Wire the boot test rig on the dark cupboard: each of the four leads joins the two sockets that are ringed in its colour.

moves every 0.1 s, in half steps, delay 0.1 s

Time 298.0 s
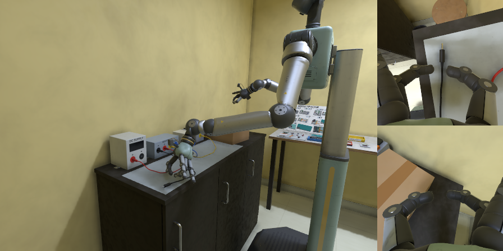C512 R592531664430557543526463589021t500480629i523602629m500518631r477603629e715523631 L486595447463580452437517576020t500519629i523399631m500482631r477397629e591528444

hold
hold
L502498499
L502502499
L499518496
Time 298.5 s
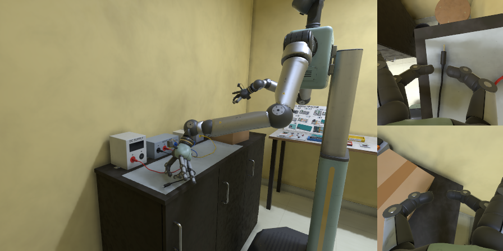C512 R592531663430557543526463589021t500480629i523602629m500518631r477603629e715523631 L486596446465580451434516573020t500519629i523399631m500482631r477397629e589528446

L498536494500502500500
L499534496
L501522498
L502510499
hold
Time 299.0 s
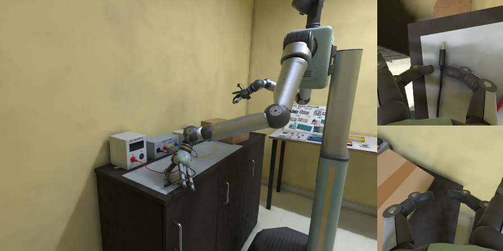C512 R592531664430557543526463589021t500480629i523602629m500518631r477603629e715523631 L485602445464580451435516574019t500519628i523399631m500482631r477397629e588529448

Lt500501502
hold
Lt500500502i500498498m500502500
Lt500497501m500505500
Lt500497501m500505500
Lt500497501i500498498m500505500
Lt500497501m500505500
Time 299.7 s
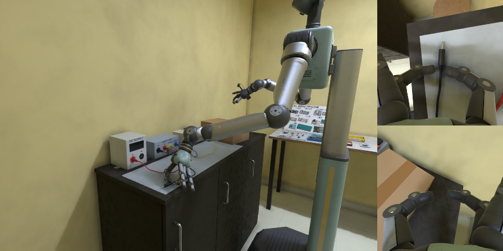C512 R592531664430557543526463589021t500480629i523602629m500518631r477603629e715523631 L485602446464580452435515574012t500516628i523400631m500487631r477397629e588529449

Lm500505500
Lt500497501m500505500
Lt500497501m500505500
Lt500497501m500504500
Lt500496501m500503500
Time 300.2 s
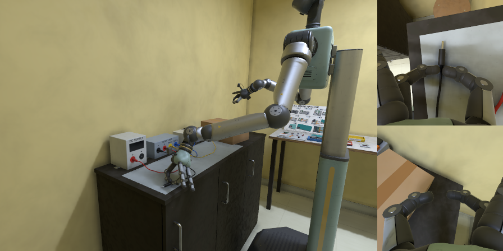C512 R592531664430557543526463589021t500480629i523602629m500518631r477603629e715523631 L485602446464580452435515574002t500512628i523400632m500493631r477397629e588529449

Lt500499500m500503498
Lt500498498i500501500m500507496r500503503
L503504495t500497498i500504503r500507506
Li500505504r500508506
Lt500497499i500503502r500507505
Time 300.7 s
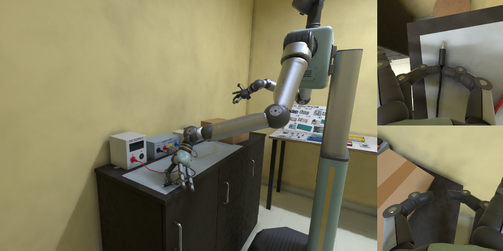C512 R592531664430557543526463589021t500480629i523602629m500518631r477603629e715523631 L485602446464580452435516574000t500512628i523404635m500494631r477400632e588529449

Li500501501r500506505
Lr500507504
L503502497t500495498m500510494r500506504
L503496497t500493496i500497498m500514491r500502501
L503488497t500492496i500497498
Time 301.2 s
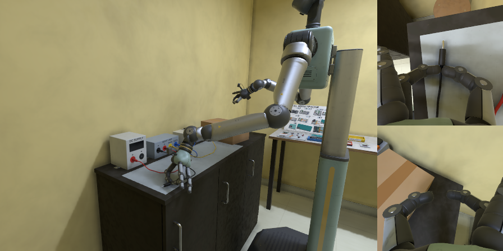C512 R592531664430557543526463589021t500480629i523602629m500518631r477603629e715523631 L485602446464580452435516574000t500512628i523408638m500494631r477412640e588529449

L501480498t500491495i500497498m500515490
L501474498500504500500i500499499r500501500
L504458499500514500500t500490494i500502501m500516489r500504502
L504442501498524501500i500503502m500517488r500506503
L499434511498530501500i500506504r500506503
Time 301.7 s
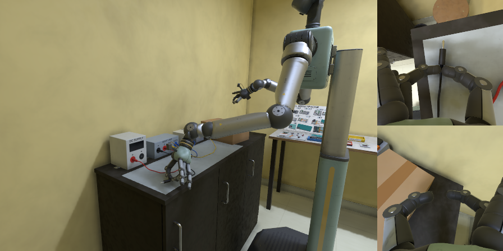C512 R592531663430557543526463589021t500480629i523602629m500518631r477603629e715523631 L485596445463580453438516577000t500512629i523407637m500494631r477413640e591529446

L491436519500536500500i500507504m500518488r500506503
L484448531500538500500
L480466541500538500500t500489493i500505503r500504502
L475482544500538500500i500506503m500518487
L473492547500538500500e492504515
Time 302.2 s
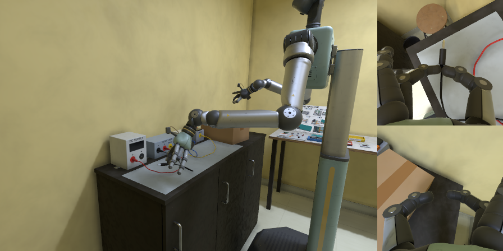C512 R592531663430557543526463589021t500480629i523602629m500518631r477603629e715523631 L482582452449580468466516593000t500512629i523415642m500494632r477420644e597530444

L473496547500538500500e487500512
L473498545500538500500i500503501e485502512
L475498544500538500500e481502515
L475498546500538500500e477498515
L474496549502540499500t500488492m500519485e471494514
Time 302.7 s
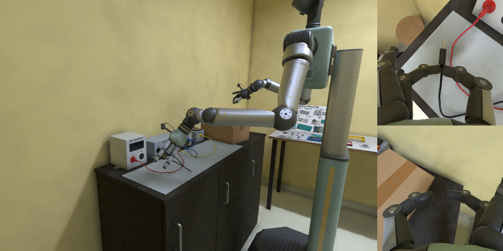C512 R592531663430557543526463589021t500480629i523602629m500518631r477603629e715523631 L474582465441580487501517599000t500512629i523421645m500494632r477422645e594531448

L473500547502540499500i500501501m500519486r500501501
L469502548500538500500
L468508548500536500500t500489493m500518487
L464520549500538500500
L461534546500538500500t500487491m500521484
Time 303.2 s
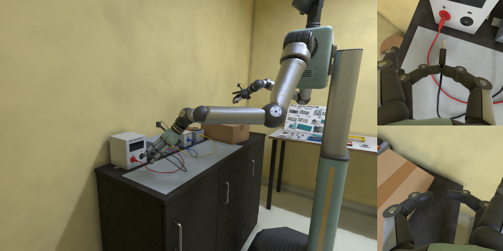C512 R592531663430557543526463589021t500480629i523602629m500518631r477603629e715523630 L466583480441580510537516592000t500512629i523422646m500494632r477423645e584528452

L464542537500530500500t500485490i500500499m500524481
L472542526500518500500t500483488m500526478
L485524512500508500500t500481486m500529474
L499506502t500480485i500499500m500530472r500499499
Li500499500m500529474
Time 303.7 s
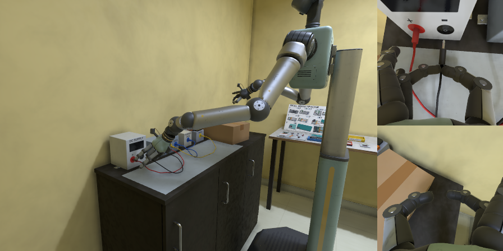C512 R592531663430557543526463589021t500480629i523602629m500518631r477603629e715523630 L457593489445581523557516581000t500512629i523423645m500494632r477423646e572524458

Lt500483488i500501501m500526478r500501500
Lt500487491i500504502m500522484r500504501
L497498505499500496500t500488492i500503501m500519486r500502501
L492494510495500491500i500501500
L489492511493498489500i500499499r500498500
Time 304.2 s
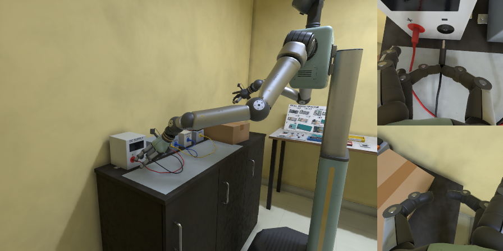C512 R592531663430557543526463589021t500480629i523602629m500518631r477603629e715523630 L457593490446581523557515581000t500511630i523425646m500494633r477425646e571523458

L491490511491498490500
L496492507494498491500
hold
L502496499
hold
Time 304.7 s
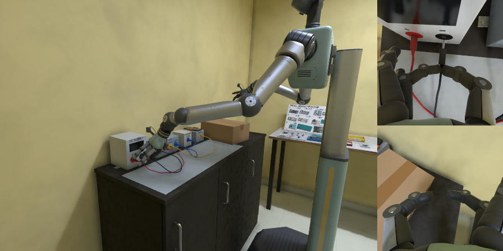C512 R592531664430557543526463589021t500480629i523602629m500518631r477603629e715523630 L455592492452586517557515580000t500511630i523424645m500494633r477423646e565520463

hold
L500498500
L498500501
L497500503
L497498503
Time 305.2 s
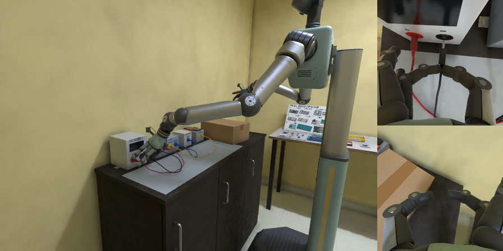C512 R592531663430557543526463589021t500480629i523602629m500518631r477603629e715523630 L454592492453586518557515580000t500511630i523424645m500494633r477423646e564520463

L497496505
L497496505
hold
L501498502
hold
